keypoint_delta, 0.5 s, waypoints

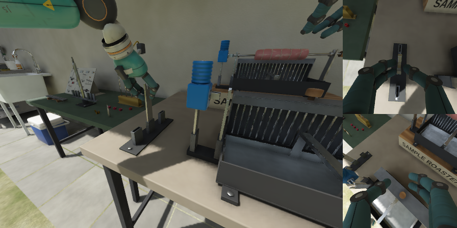R 324 -68 320, -18 82 54, 95 0 32, 37, tips 0 -28 145, 12 27 147, -12 26 146. L -80 104 389, 23 83 51, 91 0 -42, 13, tips 0 15 145, 12 -15 146, -12 -14 146. Base. Head 0 24. Camera 1056, 0 41 91, 100 0 0

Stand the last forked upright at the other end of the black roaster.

R500500500504500501496500498t500500499i500501500m500500500 L500502500495500502505500497t500497501i500502500m500503500 B500500500 E500499
